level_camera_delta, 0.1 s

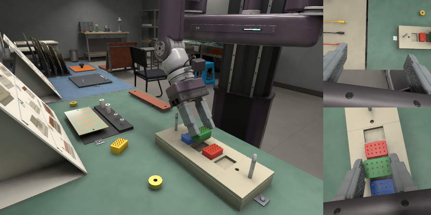R 103 236 428, 36 79 -50, -81 0 -59, 43. L 392 -27 261, -51 82 -28, -47 0 88, 94. Base. Camera 324, 1 39 92, 100 -2 0

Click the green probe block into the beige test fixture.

R500508500500499500491 L500500500500500500500 B500500500
